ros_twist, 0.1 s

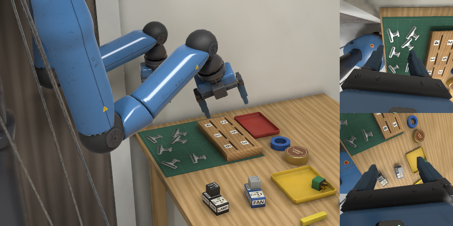R 476 34 253, 36 31 -88, 93 -14 33, 94. L 349 334 155, 2 15 -99, 100 -8 0, 60. Camera 74 -1247 895, 17 88 -44, 98 -21 -4

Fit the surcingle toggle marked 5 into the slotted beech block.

right_twist: {linear: {x: 0.000, y: 0.000, z: 0.000}, angular: {x: 0.00, y: 0.00, z: 0.00}}
right_gripper: {position: 0.094}
left_twist: {linear: {x: 0.089, y: -0.035, z: -0.100}, angular: {x: 0.25, y: 0.21, z: 0.76}}
left_gripper: {position: 0.052}
